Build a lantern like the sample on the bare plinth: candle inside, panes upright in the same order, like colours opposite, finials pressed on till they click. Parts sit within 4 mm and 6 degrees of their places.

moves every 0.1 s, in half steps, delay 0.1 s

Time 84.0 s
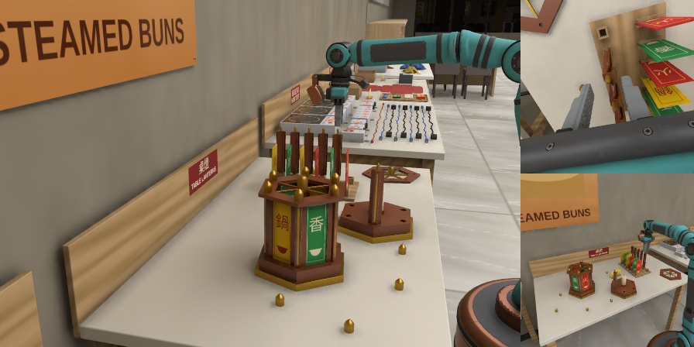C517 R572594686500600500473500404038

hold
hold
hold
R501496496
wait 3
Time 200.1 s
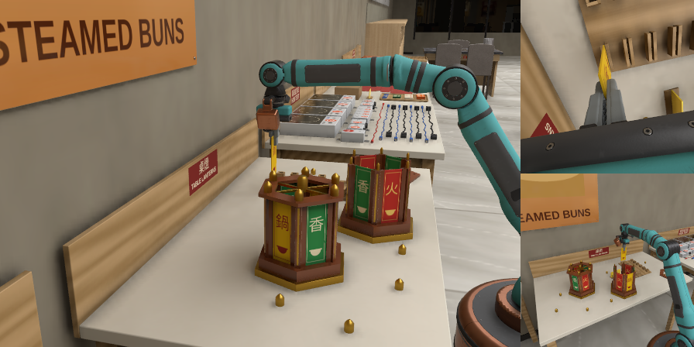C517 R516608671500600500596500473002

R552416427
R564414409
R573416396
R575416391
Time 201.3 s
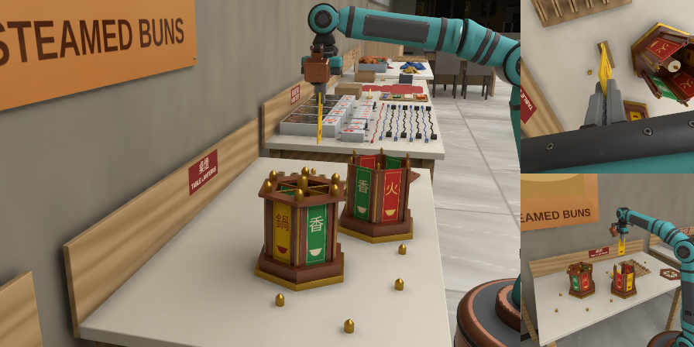C517 R548565624500600500596500473002

R574456396
R568474408
R552502427
R541524447
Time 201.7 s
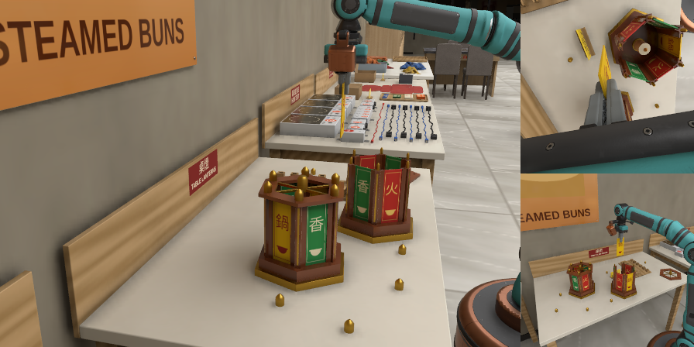C517 R562556604500600500596501473002

R524536468
R513536486
R505524496
hold
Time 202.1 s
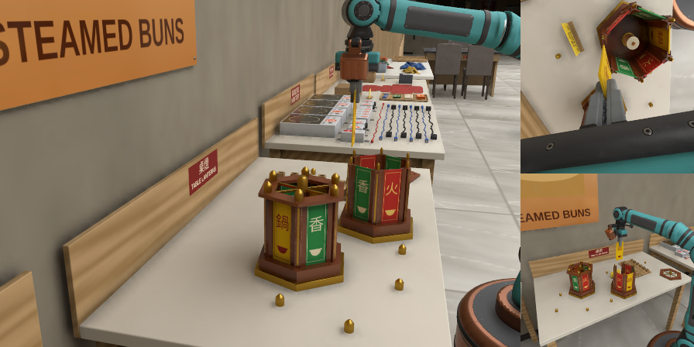C517 R568561595500600500596500473002

hold
hold
hold
R502510501
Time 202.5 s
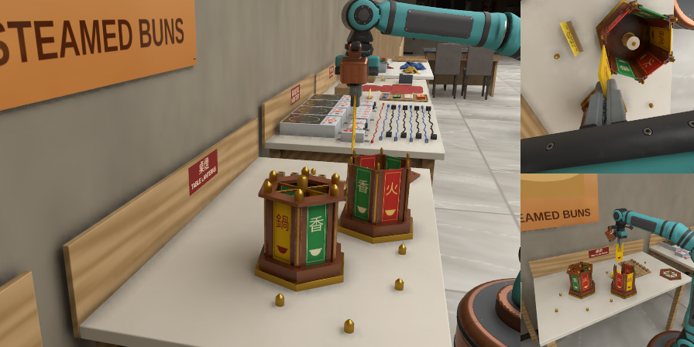C517 R568563595500600500596500473002

R502524501
R502534501
R502534501
R502528501
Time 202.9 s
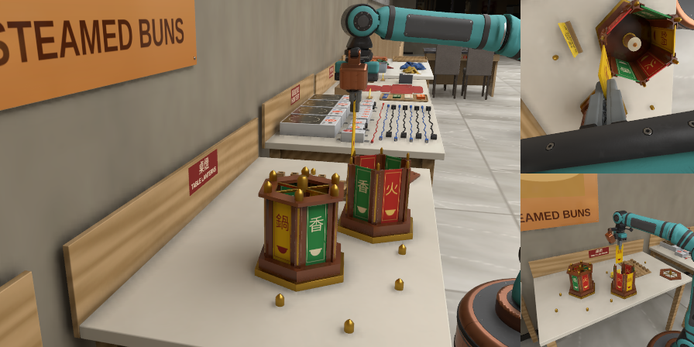C517 R568567595500600500596500473002

R502522501
R502518501
R502516501
hold
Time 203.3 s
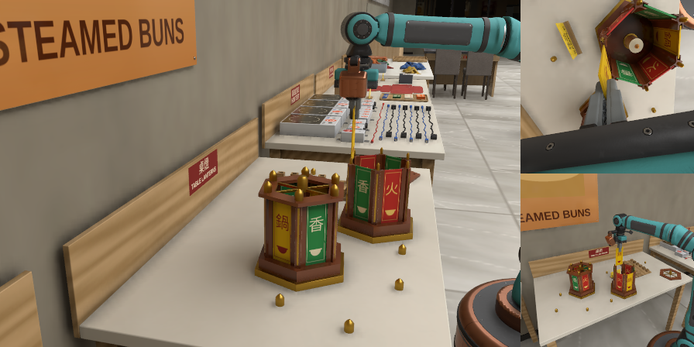C517 R568572595500600500596500473002

hold
hold
hold
R502514501
R502532501
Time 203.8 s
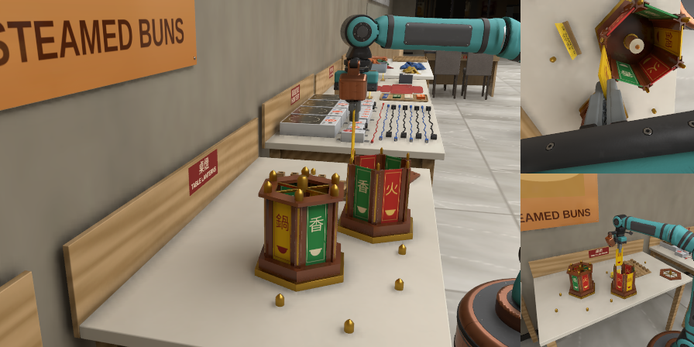C517 R568573595500600500596500473002

R502556501
R504572501
R504586501
R502594501
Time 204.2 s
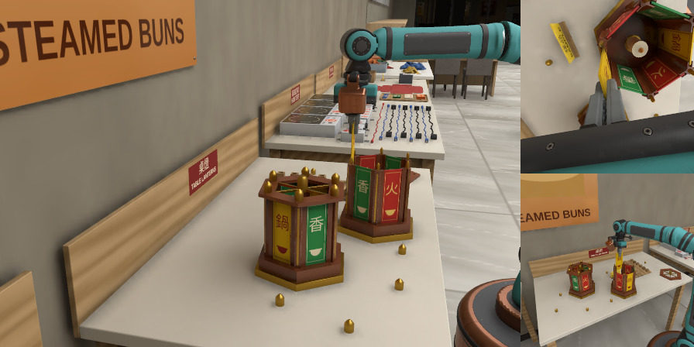C517 R568583595500600500596500473002

R502592499
R502586499
R502574499
R502562501
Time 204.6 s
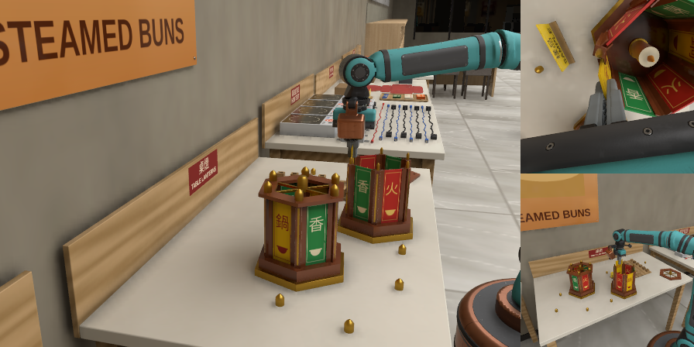C517 R568600595500600500596500473002

R502546501
R502532501
R504516501
R502506501500500500514
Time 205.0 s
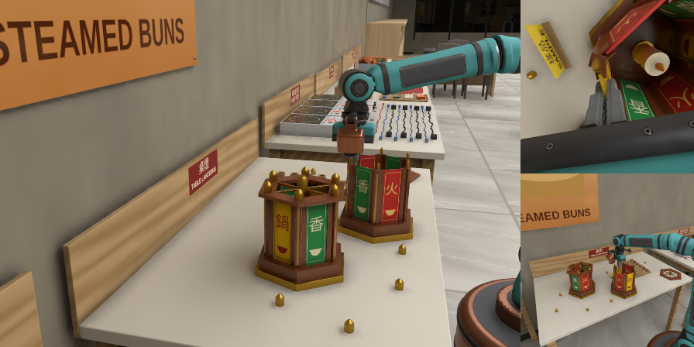C517 R568608595500600500596500473002

hold
R502498501
hold
R502492499
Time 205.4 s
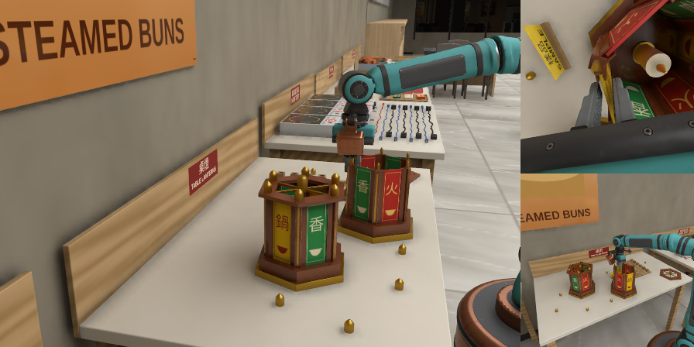C517 R568609595500600500596500473016

R502472499
R502446501
R506422507
R511410518
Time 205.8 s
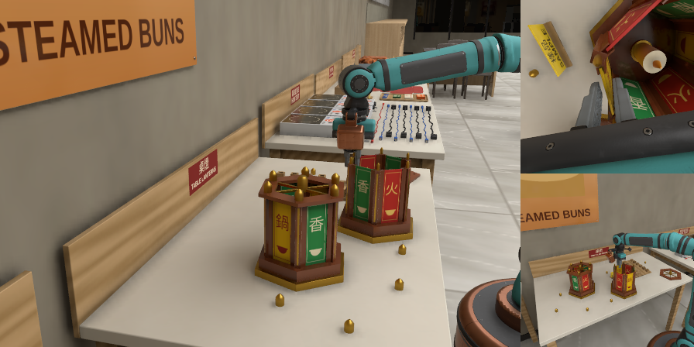C517 R568603595500600500596500473016

R522420542
R536438567500500500530
R551464598
R563484621
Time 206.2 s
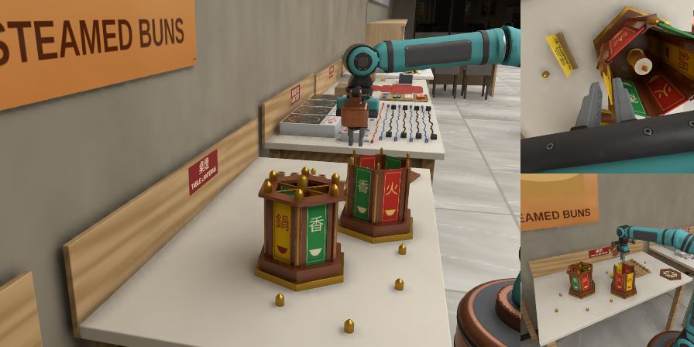C517 R572591603500600500596500473026

R569504634
R573518640
R573530640
R572536638
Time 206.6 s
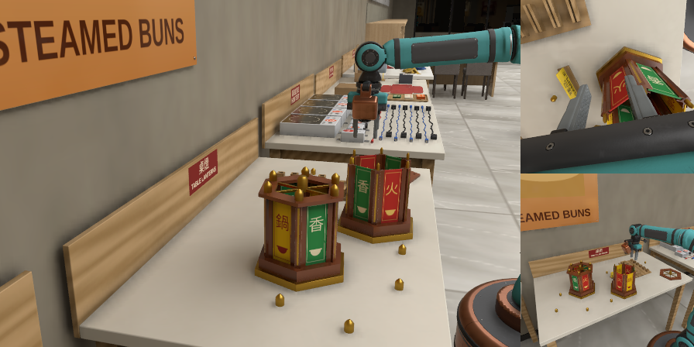C517 R584592626500600499596500473046

R572542636
R572544636
R570548636
R570550636
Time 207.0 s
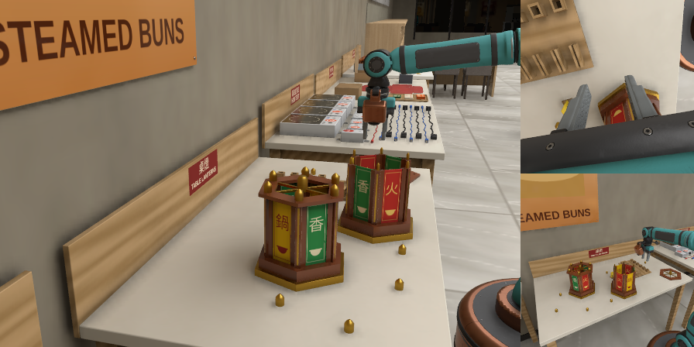C517 R596599650500600499596500473046

R569552634
R571552634
R571554634
R569558632
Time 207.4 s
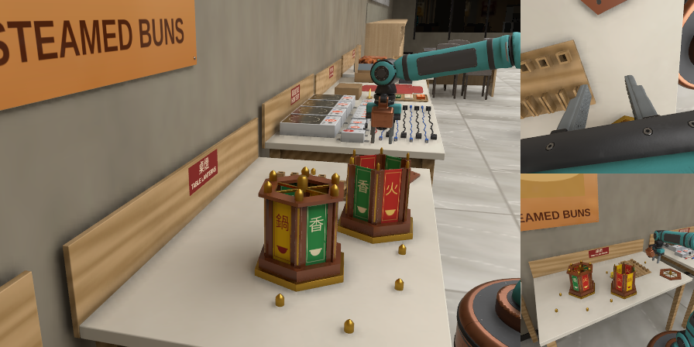C517 R606607671500600499596500473046

R567560633
R566562629
R563566621
R558568610
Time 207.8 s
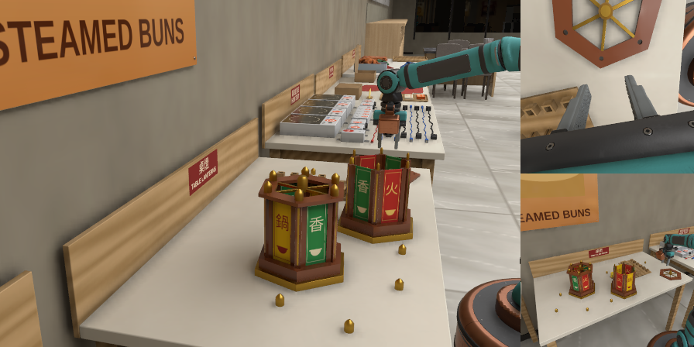C517 R619619697500600499596500473046

R548568590
R536566567
R522558540
R509546518
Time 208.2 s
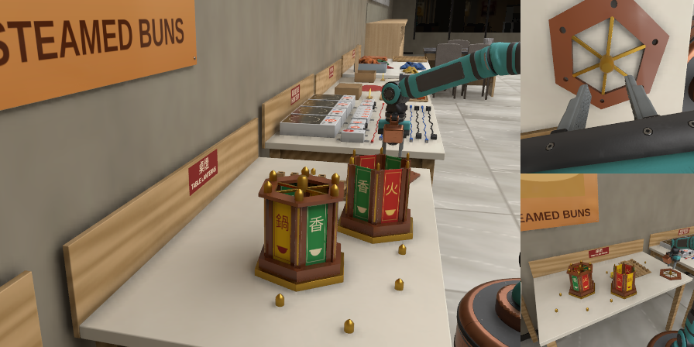C517 R627629711500600499596500473046

R503528503
hold
hold
hold
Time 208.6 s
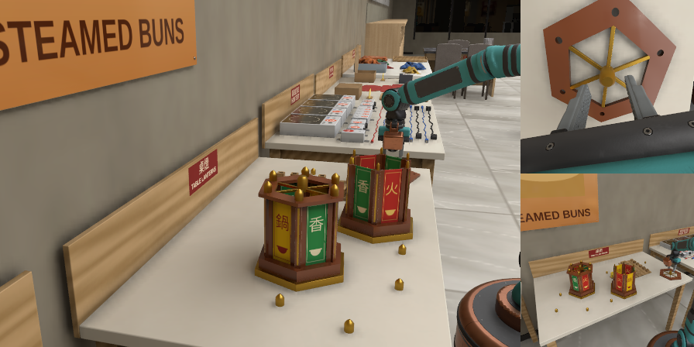C517 R628636713500600500596500473046

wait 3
R499498496
hold
hold
R501496498
hold
hold
R501512498
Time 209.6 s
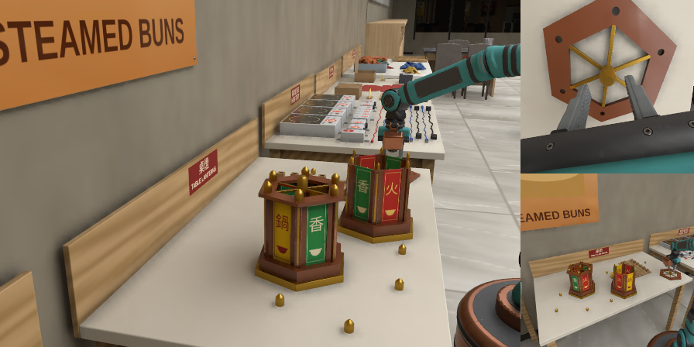C517 R628636713500600500596500473046

R501526498
R503538497
R503542497
R501536498
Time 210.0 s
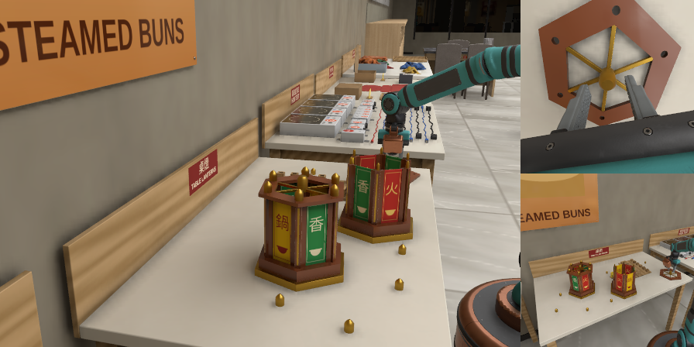C517 R628640713500600500596500473046

R501526498
R501514498
hold
hold
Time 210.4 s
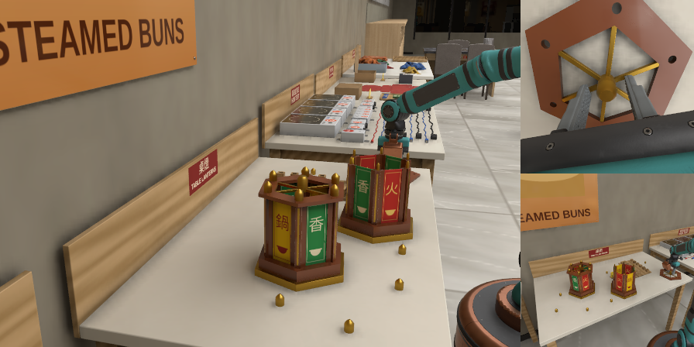C517 R628646713500600500596500473046

hold
R499496498500502500460
R499496498500502500460
R501498498500500500466
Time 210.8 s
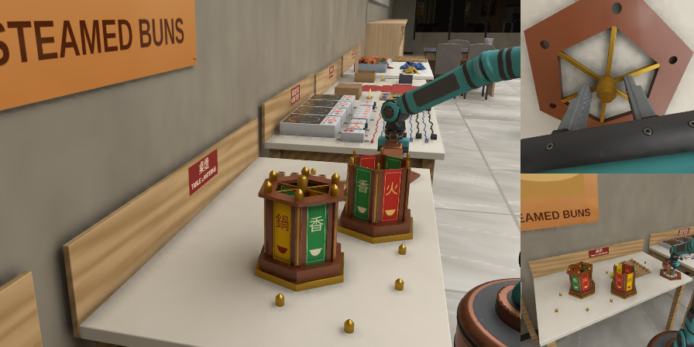C517 R628646713500600500596500473034

R501498498
hold
hold
R501472498
R501442498
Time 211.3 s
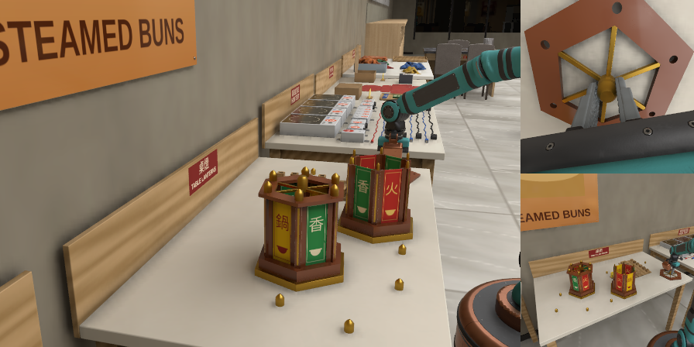C517 R628646713500600500596500472023

R498400494
R496374485500498500500
R491356467500494500500
R483352449500492500500
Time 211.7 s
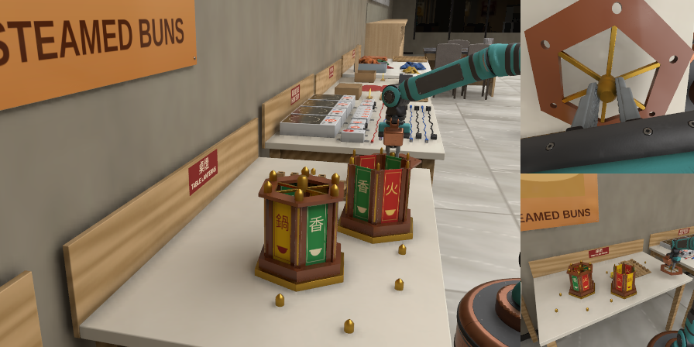C517 R628632712500600500596500473023

R478358425500490500500
R470370408500490500500
R465386391500488500500
R461398380500488500500
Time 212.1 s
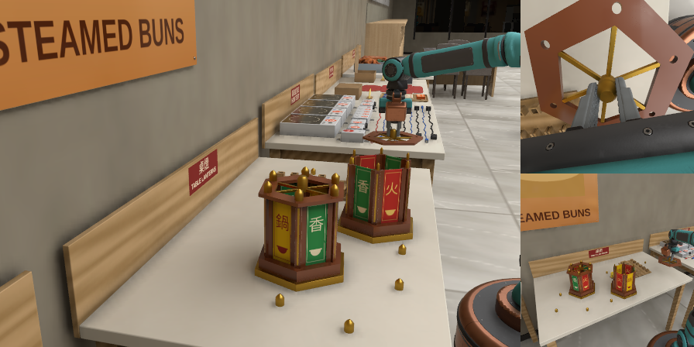C517 R623605699500600500598500479023

R457412370500488500500
R454422362500490500500
R453434356498490502500
R451444354498490502500
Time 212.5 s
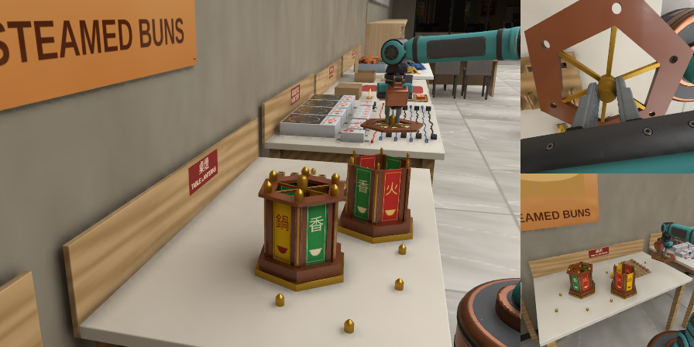C517 R615590676501600501599499485023

R451452351498488502500
R449458349498488500500
R448464347498488500500
R449468346498488500500
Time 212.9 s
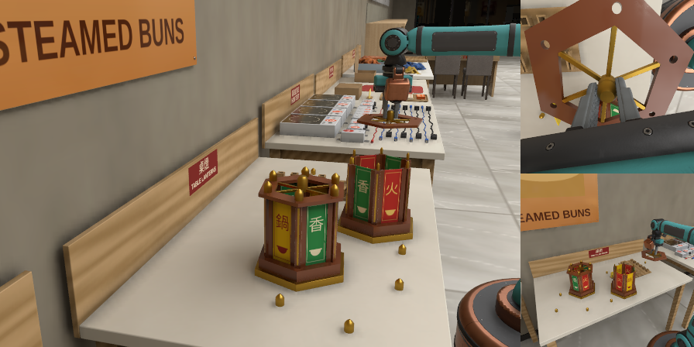C517 R606582650500600501600500492023

R449472345498488500500
R450474346498490500500
R449480346498490500500
R447486347498490502500
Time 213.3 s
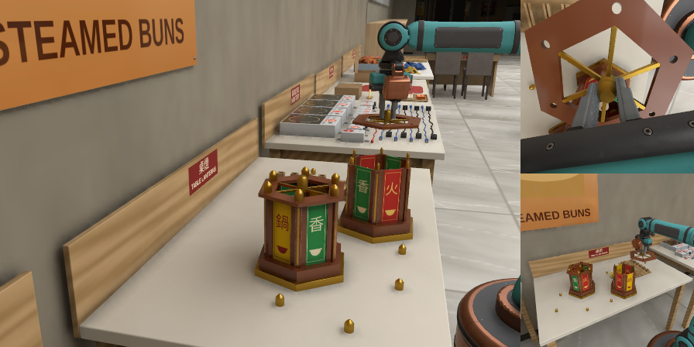C517 R599577627501600501600499498023

R449498352498488502500
R454510363498490500500
R463526387
R472542415498496500500
